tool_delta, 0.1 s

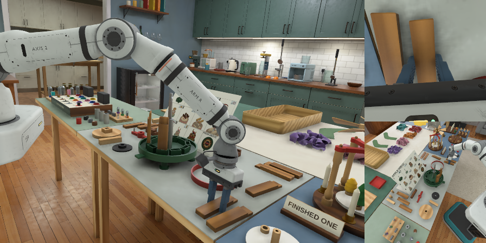R 129 413 634, -7 100 -6, -65 0 76, 35. Base. Camera 428, 2 26 96, 100 -7 0

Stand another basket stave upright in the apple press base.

R501500491500500500490
